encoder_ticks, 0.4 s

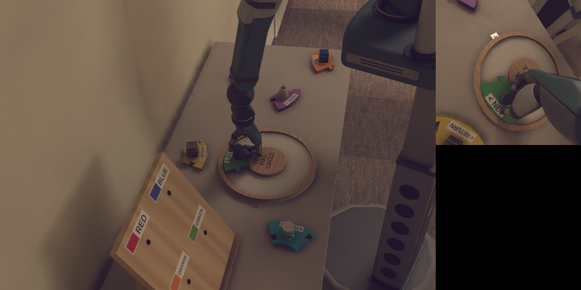R joints -50 69 98 14 -161, 382 339 930, 51 29 -81, -70 -42 -58, 22, tips 13 31 124, 22 66 96, 5 70 101. Torso joints 935. Base. Camera -275 1238 2039, 45 -56 -70, -83 -55 -9
1484,2838,3158,2213,218,22,13,31,124,22,66,96,5,70,101,935,0,0,2048

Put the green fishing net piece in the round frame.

1484,2840,3158,2211,219,37,18,14,125,22,66,96,5,70,101,935,0,0,2048
